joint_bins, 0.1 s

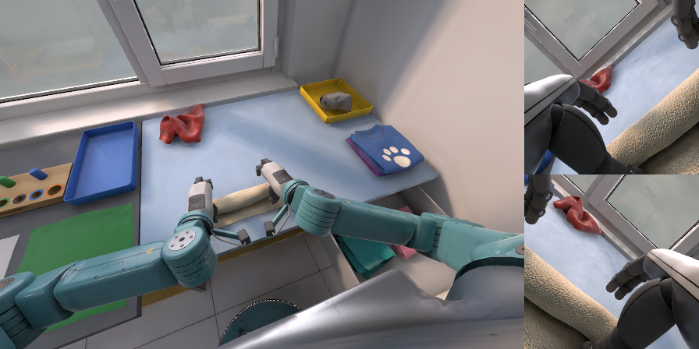R joints 27 39 -51 137 -15 -76 62, 474 -135 745, 37 8 -93, 93 5 38, 68, tips 15 1 123, 21 84 126, 4 84 126. L joints 62 23 -88 126 -12 -97 86, 474 23 745, 37 -7 -93, -93 5 -37, 68, tips 15 -1 124, 21 -84 126, 4 -85 126. Torso joints 163. Base. Head -20 54. Camera 203 -25 1204, 55 -20 -81, -34 -94 0

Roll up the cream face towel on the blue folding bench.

131 127 130 130 137 120 125 175 128 131 129 128 128 128 128 128 128 128 127 132 129 135 125 126 174 128 125 128 128 128 128 128 128 128 128 128 128 128 128 128
